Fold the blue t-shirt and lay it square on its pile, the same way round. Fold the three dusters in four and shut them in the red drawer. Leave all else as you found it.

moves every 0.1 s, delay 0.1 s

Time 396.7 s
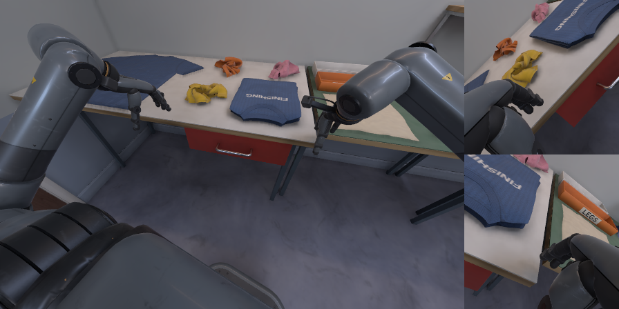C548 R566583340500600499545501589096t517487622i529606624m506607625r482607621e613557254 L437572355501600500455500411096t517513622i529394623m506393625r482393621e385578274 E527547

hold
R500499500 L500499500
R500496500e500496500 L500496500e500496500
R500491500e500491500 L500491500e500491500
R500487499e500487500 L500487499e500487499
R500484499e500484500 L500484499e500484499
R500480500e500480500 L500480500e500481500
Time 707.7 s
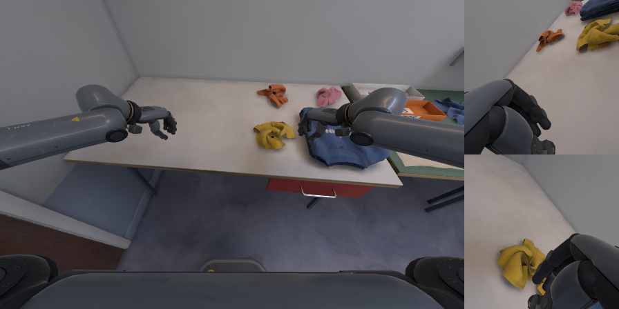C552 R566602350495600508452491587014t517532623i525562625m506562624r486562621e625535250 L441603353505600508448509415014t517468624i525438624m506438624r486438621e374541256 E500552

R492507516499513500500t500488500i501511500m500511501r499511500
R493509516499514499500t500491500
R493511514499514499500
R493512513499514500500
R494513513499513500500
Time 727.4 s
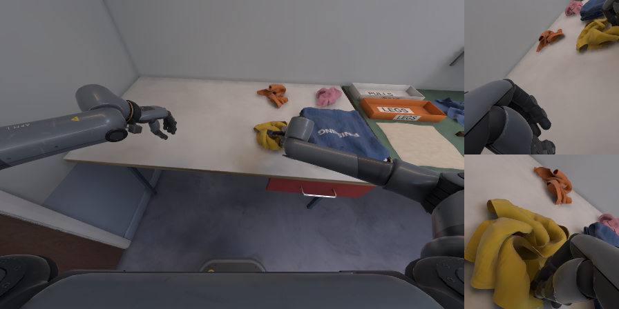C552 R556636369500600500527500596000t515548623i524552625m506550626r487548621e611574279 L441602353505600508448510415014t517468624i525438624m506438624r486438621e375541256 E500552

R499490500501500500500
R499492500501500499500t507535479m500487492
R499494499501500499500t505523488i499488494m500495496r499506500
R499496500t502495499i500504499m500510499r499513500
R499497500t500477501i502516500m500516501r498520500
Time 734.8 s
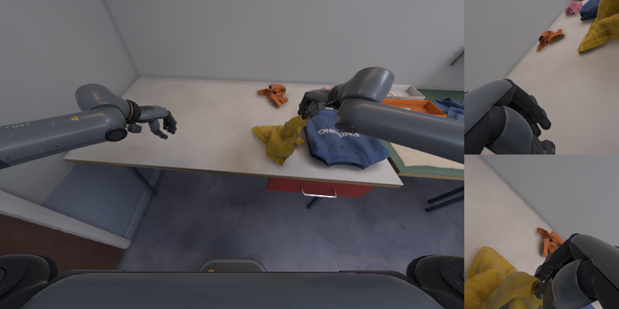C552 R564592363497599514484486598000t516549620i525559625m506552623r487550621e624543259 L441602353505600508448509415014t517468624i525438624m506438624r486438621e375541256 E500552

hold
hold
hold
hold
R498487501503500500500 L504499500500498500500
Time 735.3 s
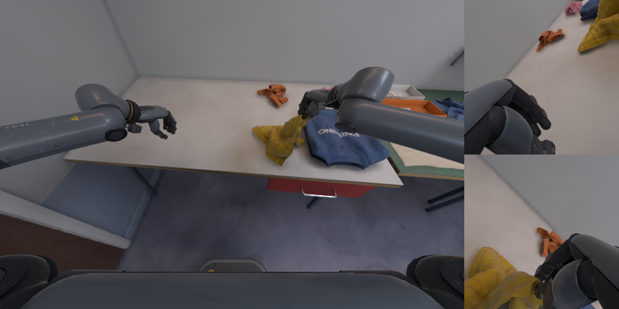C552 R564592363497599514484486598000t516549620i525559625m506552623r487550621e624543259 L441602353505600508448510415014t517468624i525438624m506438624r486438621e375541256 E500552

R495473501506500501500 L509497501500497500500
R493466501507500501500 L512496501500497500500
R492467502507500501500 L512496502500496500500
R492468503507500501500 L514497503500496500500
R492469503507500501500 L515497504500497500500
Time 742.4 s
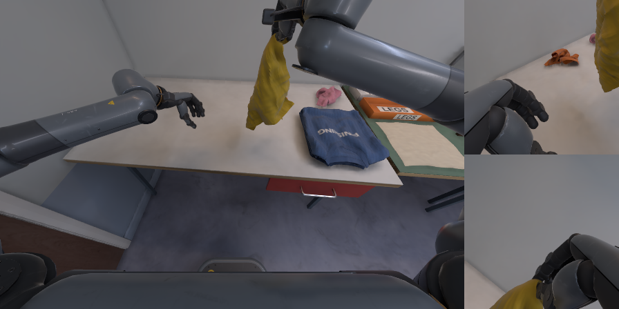C552 R526535370498584554499446584000t516548620i525559625m506552623r487550621e606542290 L464595363535593498471509405038t516481624i526426625m506426624r485426621e380553272 E500552

R461512496496516501500e447495535 L464501492502502509500t500498500i500502500
R465513497496516501500e448495528 L468502494502502509500t500493499i500505499
R466515498496515500500e450496522 L470502494502502508500t502482495i499511497m500508498
R468517499495513501500e456498516 L472502494503502508500t500504501i500498501m500501501
R470520500494511502500e460496511 L474503494503500508500m500499501
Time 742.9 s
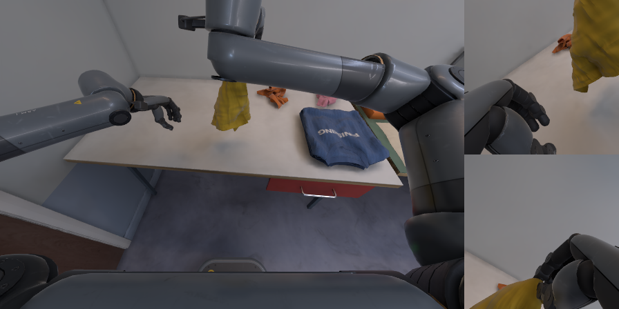C552 R503543368514588545527453584000t516549620i524558625m506552623r487550621e574539309 L442596359519598502466509406013t518464620i525437623m506432623r485428621e375543258 E500552

R473523501494510502500e467488506 L477503495502499507500
R476526501495509502500i498475489e471486503 L480504495502499507500i500498500
R482529501495509503500e477487501 L484504496503500507500t500501500
R488530501494509503500e482489500 L490504498503500507500
R497529502495506503500m500493496r500499500e493490499 L495503499
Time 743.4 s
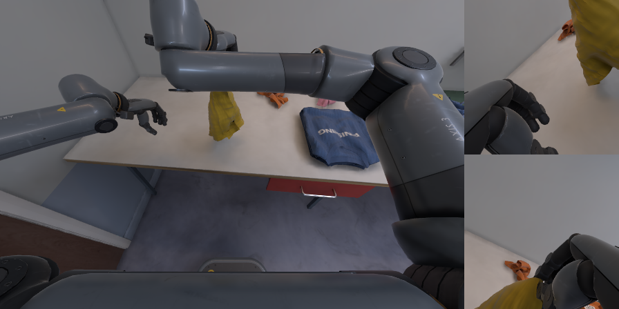C552 R492555368517593534543462582000t516549620i524558625m506552623r487550621e561534311 L431598357507599507465509407032t517477624i526429625m506429625r485429621e374539253 E500552

R505530504496502503500t506526485e505492498 L499502499500499502500
R514531506497500502500e514490496 L501501500
R519532508497499502500e517497497 L502501500500500500500
R522531510497500502500e519508499
R525532510497500502500i498474488e522513499 L500501500
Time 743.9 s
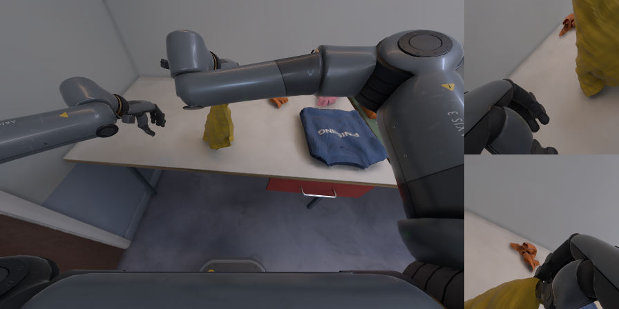C552 R495572371515595526548470582000t516549620i524558626m506552623r487549621e563529310 L430599356503600508465509407031t517477623i526429625m506429625r485429621e374539253 E500552

R527531511497500502500m500492496e522513498 L500502500
R527530511497499502500e522513497
R528529512497497501500e525512495 L503501500
R529529512497494501500e526516494 L505502500
R532528513497493502500 L509503499
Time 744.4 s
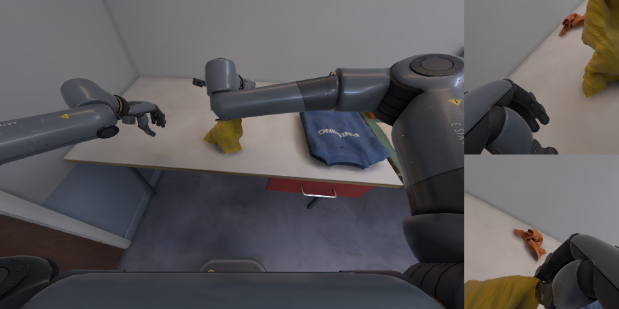C552 R509589376512597520548477585000t516549620i524558626m506552623r487549621e575537309 L430600356503600508465509407031t517477623i526429625m506429625r485429621e374539253 E500552

R534527514497492502500 L513503500
R536526514497492501500 L517503500
R536525514498493501500 L518502500
R535523513498493502500 L518502500
R534522512497492502500e522504486 L519503500
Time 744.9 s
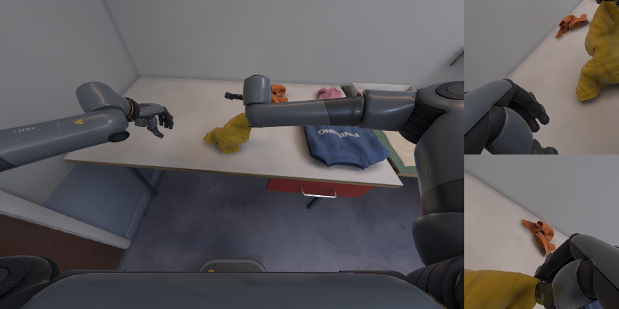C552 R527604384507599516536483592000t516549620i524558626m506552623r487549621e590544303 L438601356503600508465509407031t517477623i526429625m506429625r485429621e374544257 E500552

R533520510497493501500e519502487 L519503500
R531518509498493500500e517503488 L519502500
R529517507499493500500e513504490 L520502500499500500500
R529517507499493501500e514504489 L522503500
R529516507499493501500e512503490 L523503501499500501500
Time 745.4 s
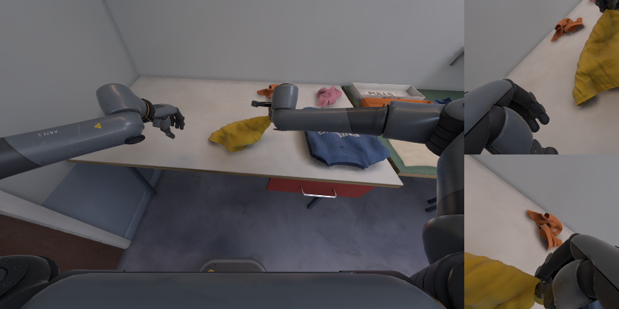C552 R544615389503599512523488597000t516549620i524558626m506552623r487549621e600546297 L448603356503600507465508407031t517477623i526429625m506429625r485429621e376550264 E500552

R528516506498493500500 L524503501499500501500
R527514504498494500500 L526502501
R525511504499494501500 L524503501499500500500
R515506502 L515501501
R505502500500499500500
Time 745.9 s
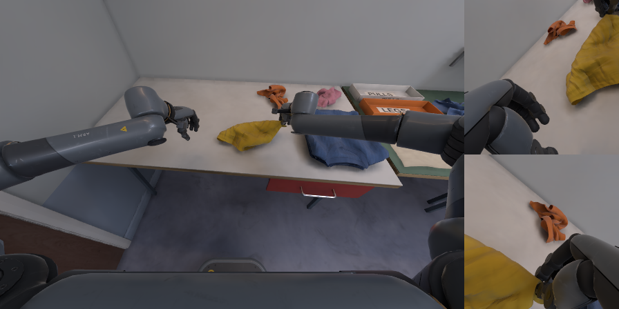C552 R559624392501600509511491599000t516549620i524558626m506552623r487549621e605548292 L461605357502600505465505406031t517477623i526429625m506429625r485429621e381558273 E500552

L500500499
hold
hold
hold
hold
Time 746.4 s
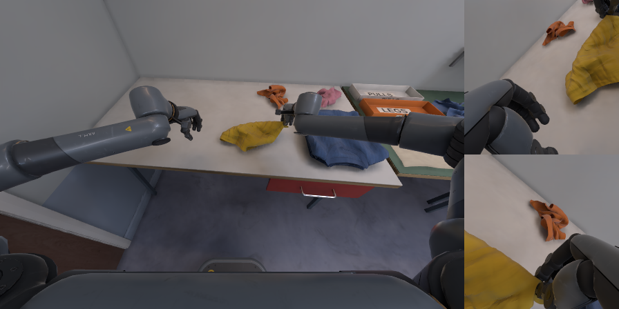C552 R560624392501600509510491599000t515549620i524558626m506552623r487549621e606548291 L463605357502600505465506406031t517477623i526429625m506429625r485429621e382558275 E500552

hold
R495488504502496500500
R491477509503493500500
R490473511504493500500
R490476512504493500500
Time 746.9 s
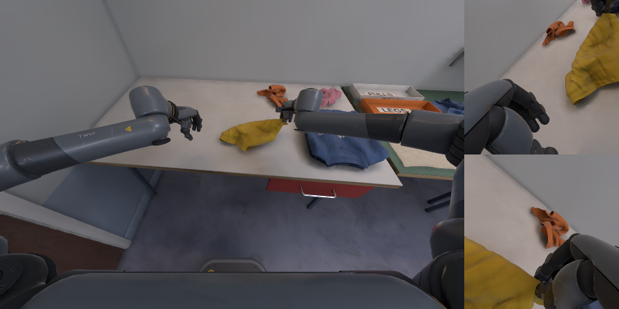C552 R558619394500599511504489599000t515549620i524558626m506552623r487549621e605547291 L463605357502600505465505406031t517477623i526429625m506429625r485429621e382558275 E500552

R490479513504492500500
R490481513504492500500
R491483514503493500500e493491505
R491483515503494501500
R491485516503494501500
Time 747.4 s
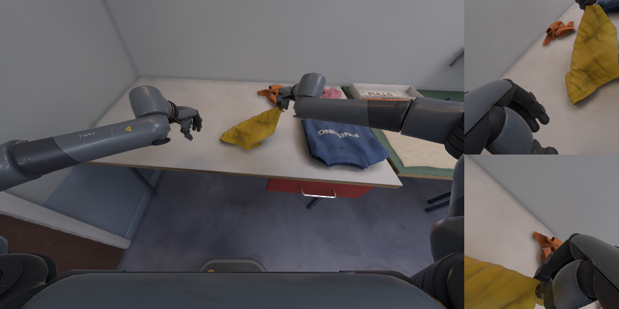C552 R553608401498598518491482598000t515549620i524557625m506552623r487549621e603543294 L463605357502600505465505406031t517477623i526429625m506429625r485429621e382558275 E500552

R491486516503494500500
R493488517503495500500
R492489518503494501500
R493491519503494501500
R493493518503495500500
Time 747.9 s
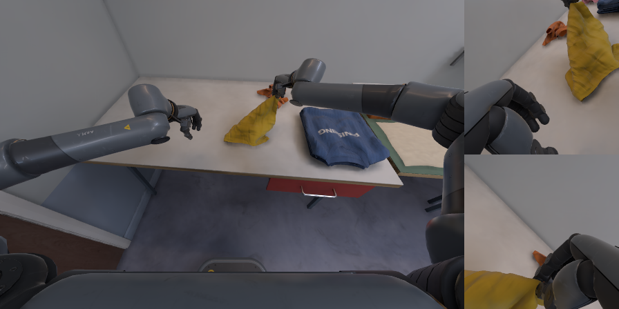C552 R548600410495597523480477595000t515549620i524557625m506552623r487549621e597541298 L463604357502600505465505406031t517477623i526429625m506429625r485429621e382558275 E500552

R496496512502497500500
hold
hold
R500499499
hold
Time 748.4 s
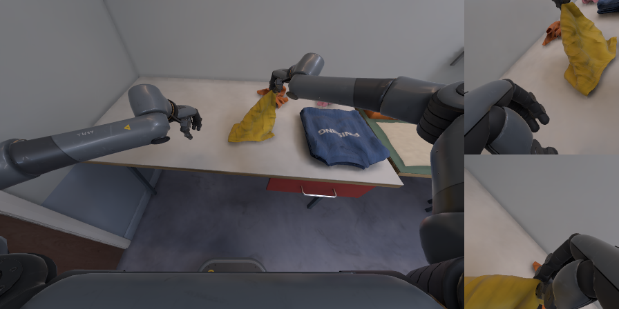C552 R546598416494597525475474593000t515549620i524557625m506552623r487549621e594541301 L463604357502600505465505406031t517477623i526429625m506429625r485429621e382558275 E500552

hold
R484504504501497500500
R468508508502494501500
R462511509502492501500e478508513
R464512508503492501500e478506512
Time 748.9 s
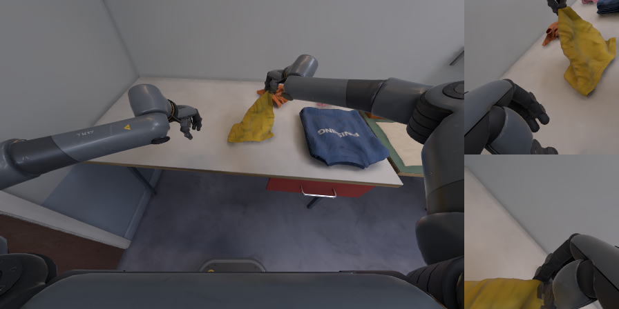C552 R539600417492596526472473592000t515549620i524557625m506552623r487549621e590543303 L463604357502600505465506406031t517477623i526429625m506429625r485429621e381558275 E500552

R468512506503492501500e480509510
R472514504502492501500
R475514503501493501500
R476517501501494500500
R477519500501495500500
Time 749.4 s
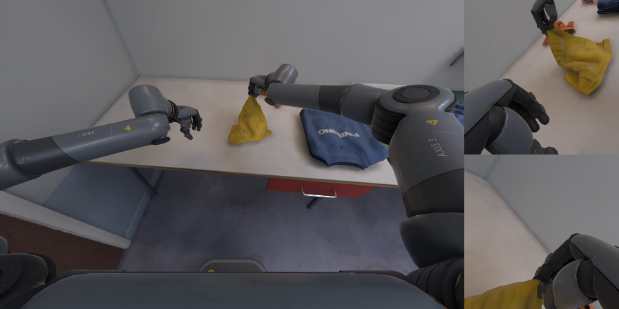C552 R521608421486595528458469585000t515549620i524557625m506552624r487549621e577549309 L463605357502600505465505406031t517477623i526429625m506429625r485429621e382558275 E500552

R479520499500494500500
R481521498500494500500
R482522497500494500500
R484525495500495500500
R487523495500495500500
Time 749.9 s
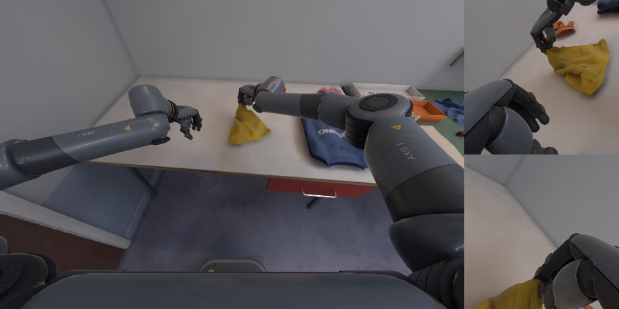C552 R511618420484595526450469581000t515549620i524556625m506552624r487549621e569554311 L463605357502600505465505406031t517477623i526429625m506429625r485429621e382558275 E500552

R493515496
hold
hold
R500500500
hold
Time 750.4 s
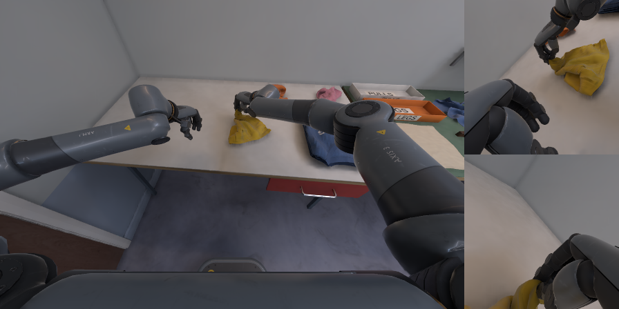C552 R508625418483595525446469579000t515549620i524556625m506552624r487549621e566557311 L463605357502600505465506406031t517477623i526429625m506429625r485429621e382558275 E500552

hold
hold
R498503503500499500500i498477489
R496507505t505514493i499485493m500498498r500505501
R495509504500499500500t503490502i500502498m500509500r499511501
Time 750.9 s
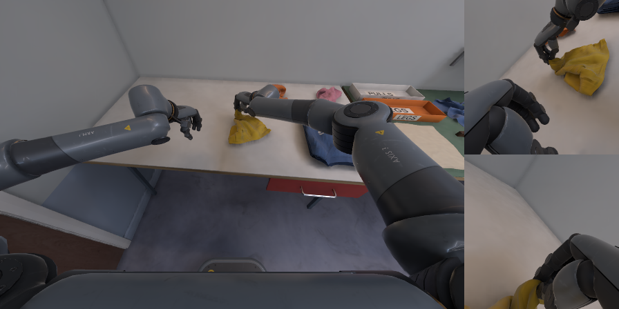C552 R507625419483595526446469578000t515549620i524556625m506552624r487549621e565558311 L463605357502600505465505406031t517477623i526429625m506429625r485429621e382558275 E500552

R496506503500499500500t500473504i501514500m500514501r498521500
R498504502500498500500t500470504i501516500m500517501
R499502501t501478502r499511499
R500501500500499500500t502492500i500504499
R500498500t502499500i500501500r500502500
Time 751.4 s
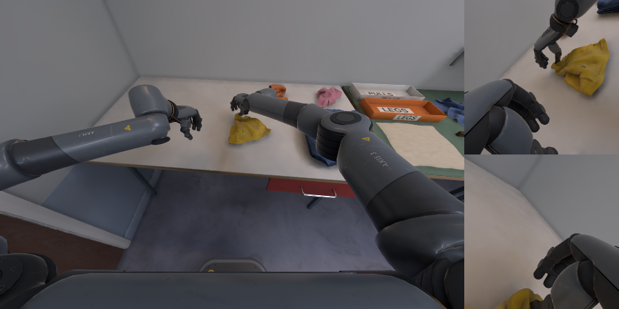C552 R506628420482595525444469577033t515522623i526572625m506570624r485570621e559563311 L463605357502600505465505406031t517477623i526429625m506429625r485429621e382558275 E500552

R501486499499500499500i500499500
R503473498498501498500t500501500e514474502
R507467495497502498500e517466503
R511470492497503498500
R515481488497504498500
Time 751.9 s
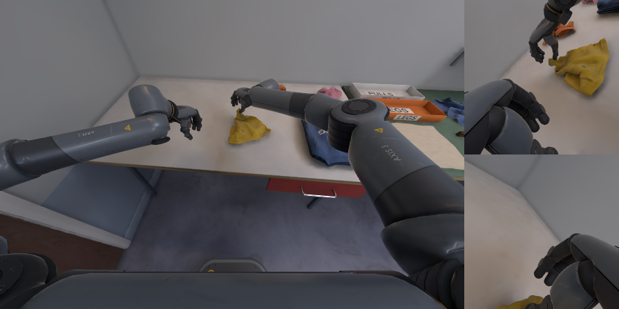C552 R508618419485596522445473579035t517521623i526572625m506572624r485572621e566551312 L463605357502600505465505406031t517477623i526429625m506429625r485429621e382558275 E500552

R520493484496505498500
R526500479495505498500
R531500474495506498500
R534500470495506497500
R535500468495506497500
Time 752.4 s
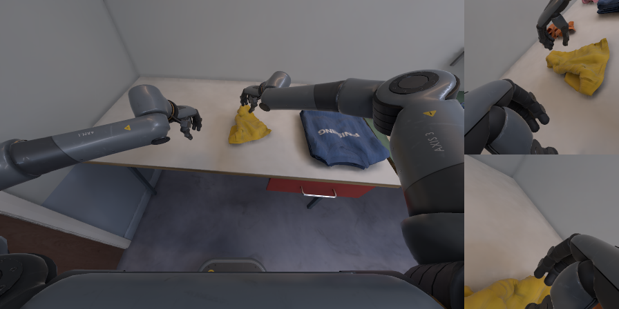C552 R522615408491598516452482586034t517521623i526572625m506572624r485572621e583539306 L463605357502600505465505406031t517477623i526429625m506429625r485429621e382558274 E500552

R534499470495506498500
R531500473495505498500t500502500i500498500m500498500r500498500e526487482
R527505477495505498500t500503500m500499500
R523511480495506498500t501511498i500494499m500497499
R521518482495506499500t500501500i500499500m500499500
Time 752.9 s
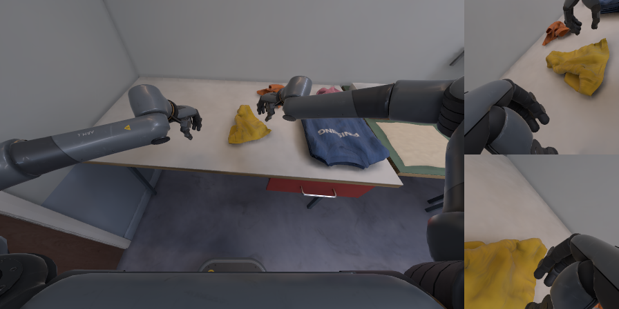C552 R537615394496599510460490591032t517523623i526570625m506571624r485571621e595535298 L463604357502600505465505406031t517477623i526429625m506429625r485429621e382558275 E500552

R519521484496505499500t500507499i500496499m500497500
R512514490498503499500t499496501i500503500m500501500
Rm500501500
R499500500i500503501
hold
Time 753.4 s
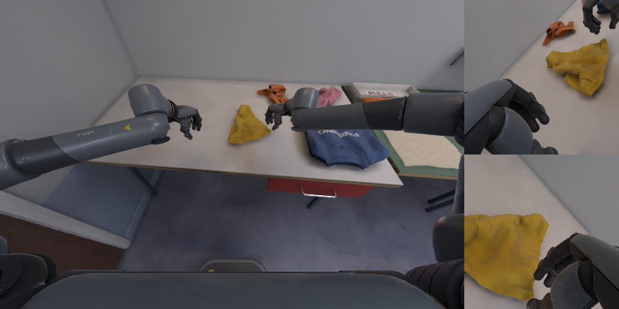C552 R545622388498600505466495594027t517526623i526569624m506570624r485570621e601538295 L463604357502600505465505406031t517477623i526429625m506429625r485429621e381558275 E500552

hold
hold
R500500501500496500500t500502500i500499500r500499500 L514504507500503500500t500499500i500501500m500501500r500501500
R500501502499491500500t501506499i500496499m500499500 L527508515500507500500
R501502504499488500500t500502500i500499500m500500501r500499500 L533511519500509500500
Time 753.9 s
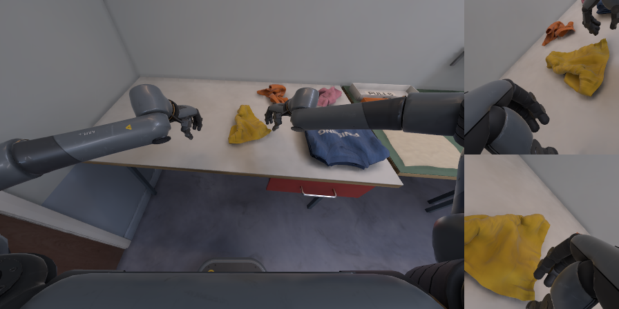C552 R545623388498600505464495593029t516524623i526570625m506570624r485570621e600537295 L465605358502600505464506407031t517477623i526429625m506429625r485429621e383559277 E500552

R500502506500488500500t500499500m500499500e489489506 L532513519500509500500
R500502506500488499500m500499500 L531514517500509500500
R499501505500489499500 L530515516500508500500
R499502506500489500500 L529517516500508499500
R500505507500488500500 L529518517500509499500
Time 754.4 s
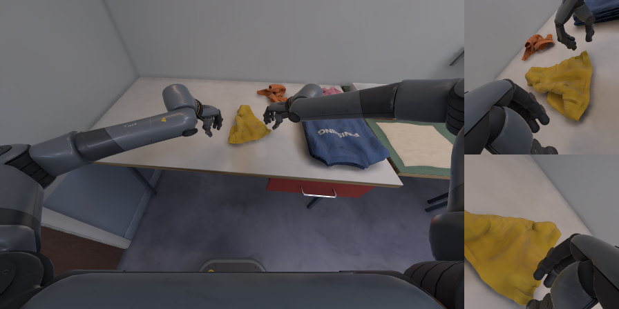C552 R545624391498600504445496583027t517526623i525569625m506569624r485569621e595534299 L482612368502600504449505414030t517476623i526430625m506430625r485429621e396567290 E500552

R500507510500486500500 L531521518500508500500
R499508512500485500500 L531524518500506500500
R498511511500485500500 L527526516500505500500e528508514
R498513509501486500500 L520526513500505500500
R498514505501491500500 L511522507
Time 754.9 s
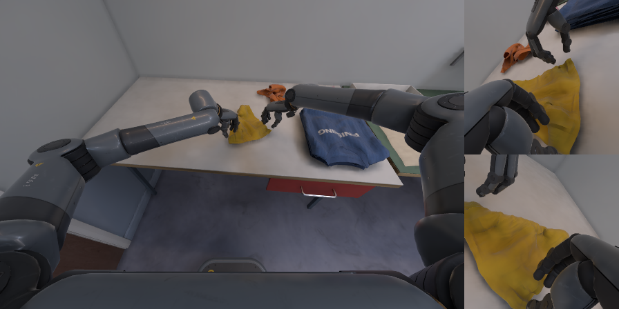C552 R544628396496600502426496567027t517525623i525569625m506569624r485569621e592548302 L498624377503600503437504422029t517476623i526430625m506430625r485429621e411572300 E500552

R499515502 L504518502
R499514500 L500516500
R500513500500500499500 L499514500
R500510500 L500511500
R500507500 L500507500
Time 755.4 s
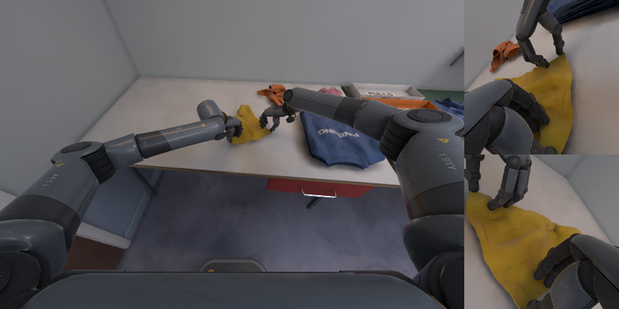C552 R543636397497600503420496560027t517525623i525569625m506569624r485569621e588557304 L501635379503600503436504424029t517476623i526430625m506430625r485429621e416577300 E500552

R500503500 L500503500
L500501500
R500502500t500499501
hold
hold
hold
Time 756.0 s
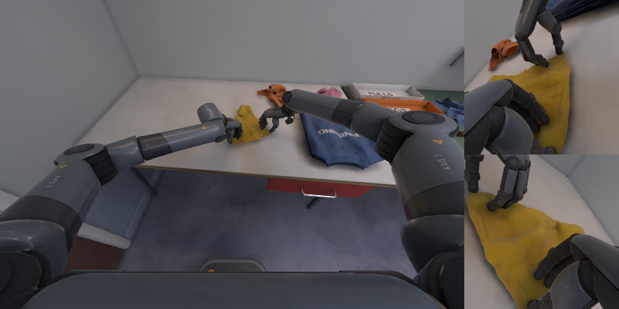C552 R543637398497600503421496561027t517526624i525569625m506569624r485569621e588557304 L501637379503600503436504424029t517476623i526430625m506430625r485429621e417578300 E500552

hold
Rt500498500
L501501501m500499500
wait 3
L500501500
L500502500
L500502500
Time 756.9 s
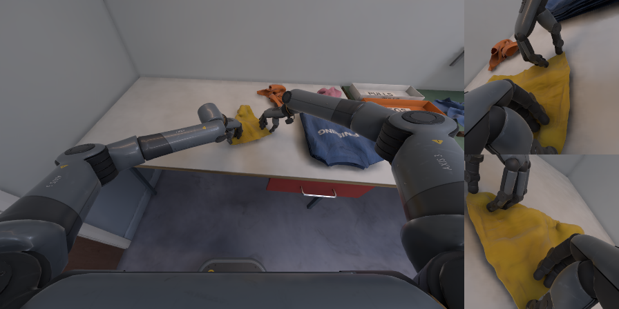C552 R543637398497600503421496561027t517525623i525569625m506569624r485569621e588557304 L501637379503600503436504424030t517476623i526430625m506429625r485429621e417578300 E500552

Lm500501500
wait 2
Lt500501500
Rt500499500i500499500r500495500 Lt499500500r500505500
R500502499500500501500t501512497i499493498m500497499r501494500 Lt501487497i499507498m500504499r501506500
Rt502524493i499486496m500493498 L500501501501500499500t502474492i499514496m500508497
R500502500501500501500t503531488i499483494m500491497 Lt504468487i499519494m500510496r500503500
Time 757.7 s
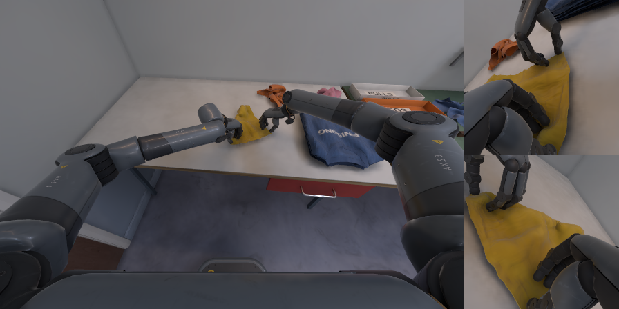C552 R543637397496600503421495561018t517532622i525564624m506567624r486564621e588558304 L501637379503600503436504424019t517469622i525434624m506433624r486434621e417578300 E500552

Rt503526488i499485495m500491497r500498500 L499500500t503475489i499515495m500509497r500503500
R500499500501500501500t502516492i499489496m500493498r500497500 L499500499501500499500i499513496m500507499r500504500
Rt503512495i499489496r500496500 Lt502483492
Rt499482508i500506503m500505504r500501500 Lt502486494i499513496r500504500
R501500500501500501500t500487507i500503503m500501504r500496500 L501500500501500500500t503480490i499517494m500508498r500504500
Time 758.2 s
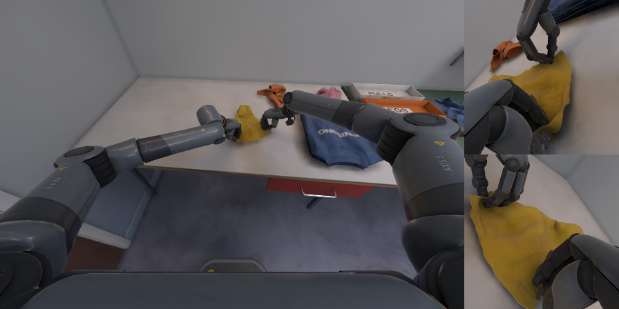C552 R543637397495600504421494561000t517547619i525558623m506558622r486560621e588558303 L501637379504600505436507424000t518455619i525440623m506440623r486440621e416579299 E500552

Rt499493505i500501502r500495500 L500500500501500499500t503479489i499518493
Rt500501501i500496500m500495500 Lt503478489i498519493m500509497r500503500
R500502499500500501500t500503501i499494500m500494500r500495500 L500500500501500499500t503477488
Rt500504501m500494500r500495500 Lt503476488i498520492m500509497r500503500
R500502500501500501500t500504500i499495500m500494500r500495500 Lt504475487m500510496
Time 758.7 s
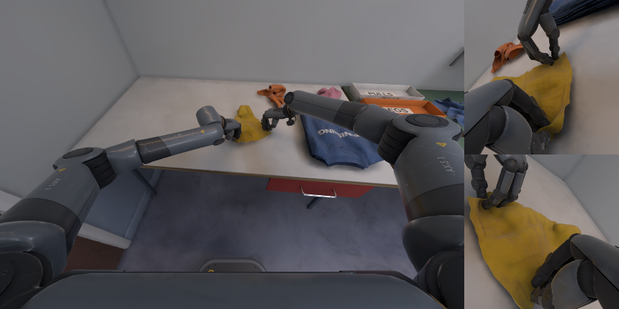C552 R543637397493600505421492561000t517542624i524556625m506554625r487554621e589558303 L501637379506600507436509424000t518456620i525441624m506442623r487444621e415579299 E500552

Rt500504499i499494499m500494499r500495500 L500500501501500500500i498521491r500502500
Rt500504499i499493499m500495499r500496500 Lt504475486i498522491m500510496r500502500
Rt501510497i499493498m500496498 L500501500
Rt503525490i499485494m500493496 Lt504474486m500511496
Rt506538481i498478489m500490494 Li498522490m500511495r500501500
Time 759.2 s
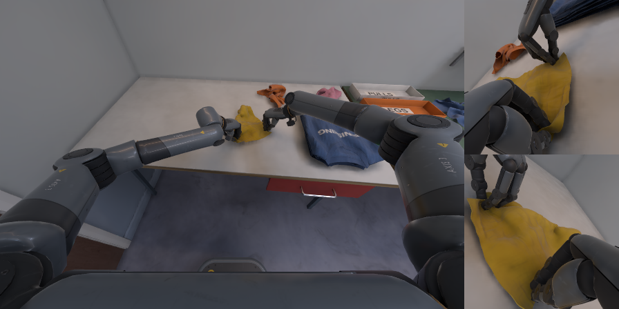C552 R543637398493600506421490561000t517543624i524553626m506549625r487548621e590559303 L501637379506600508436510424000t518456620i525441625m506442624r487446621e415580299 E500552

Rt506539478i498477487m500489493 Lt504473485r500501500
Ri498476488 Li498523490
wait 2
Rt507535480 Lm500511495r500501500
R499498500
R499494500499498499500e498493501
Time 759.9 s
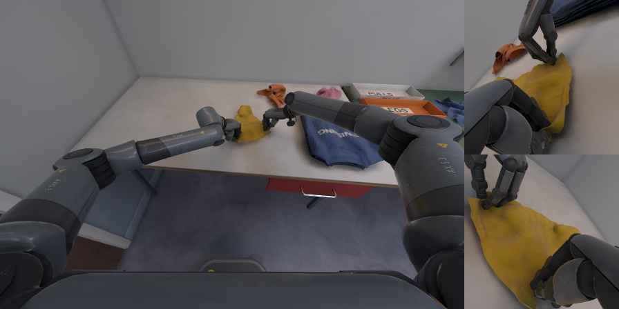C552 R543637397493600506421490561000t516548623i524553626m506550625r487548621e590559303 L501637379506600508436510424000t518456620i525441625m506443624r487447621e415580299 E500552

R499490500
R499490500499498499500
R499493500499497499500t506529484i498479490m500491495r500503500
R498496500499497499500t503506495i500496496m500507500r499508500
R498498500499497499500t501479501i501514500m500519501r498527502
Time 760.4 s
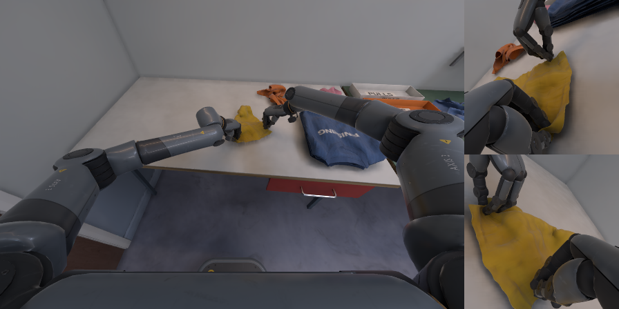C552 R543633397494600504419493558000t516548623i524554626m506550625r487548621e589556304 L501637379506600508436510424000t518456620i525441625m506443624r487448621e415580299 E500552

R498498500500497499500t501473501i502524500m500521500r498526500
R497498500500497499500t500474502i502518500m500514499
R497498500t500483500i501510499m500511499
R497498500500498500500
R497499500499497500500r500501500
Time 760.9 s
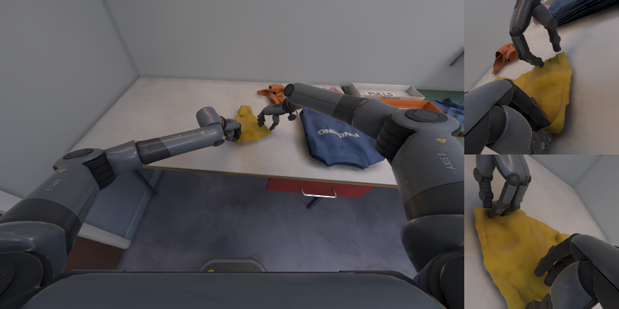C552 R542632397495600503416494554037t517520624i526575625m506573624r485576621e587556304 L501637379506600508436510424000t518456620i525441625m506443624r487448621e415580299 E500552

R497500500499497499500
R497500500500497499500
R498501500
R498505499500499500500
R498509500
